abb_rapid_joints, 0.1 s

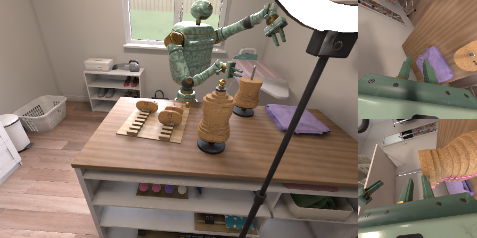R joints 43 7 -70 111 -15 -112 13, 515 -13 1056, 99 -15 0, 0 0 -100, 21. L joints 124 8 -97 52 115 -73 148, 697 19 1286, 66 -27 -70, -71 7 -70, 29. Torso joints 332. Base. Camera 1149 -1144 1443, -62 57 -53, 66 75 5
T_ROB_R: MoveAbsJ [43.2,6.8,-69.8,110.9,-14.9,-111.6,13.4], vmax, fine, tool0;
T_ROB_R: g_MoveTo 21.0;
T_ROB_L: MoveAbsJ [124.3,7.6,-97.1,52.0,115.0,-72.7,147.6], vmax, fine, tool0;
T_ROB_L: g_MoveTo 28.8;
Set_torso [331.7];
Set_base [0.0,0.0,0.0];

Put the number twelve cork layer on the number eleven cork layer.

T_ROB_R: MoveAbsJ [40.9,6.0,-66.0,117.5,-11.9,-115.1,10.1], vmax, fine, tool0;
T_ROB_L: MoveAbsJ [124.3,7.4,-97.1,51.7,115.0,-72.7,147.5], vmax, fine, tool0;
Set_base [0.1,0.1,0.0];
